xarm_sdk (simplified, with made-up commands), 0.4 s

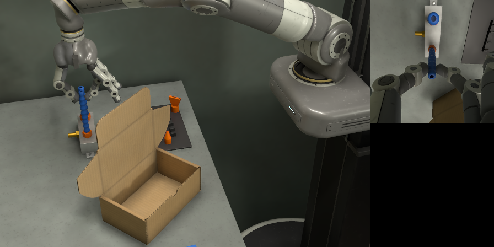R 667 -189 181, 0 0 -100, -100 8 0, 11, tips 0 -18 176, 30 103 174, 0 16 177, -30 95 176. Base. Camera 718 1133 1040, -20 -77 -60, -96 26 -2
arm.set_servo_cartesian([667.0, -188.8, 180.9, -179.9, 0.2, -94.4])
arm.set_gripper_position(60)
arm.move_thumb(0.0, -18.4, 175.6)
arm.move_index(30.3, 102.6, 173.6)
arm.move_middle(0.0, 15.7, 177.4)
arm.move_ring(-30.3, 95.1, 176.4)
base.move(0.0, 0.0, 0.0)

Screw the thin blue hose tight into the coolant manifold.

arm.set_servo_cartesian([666.5, -187.4, 180.8, -180.2, 0.1, -142.2])
arm.set_gripper_position(0)
arm.move_thumb(0.0, -4.1, 169.9)
arm.move_index(30.3, 108.4, 169.6)
arm.move_middle(0.0, -5.5, 167.8)
arm.move_ring(-30.3, 95.7, 175.8)
base.move(0.1, 0.0, 0.0)
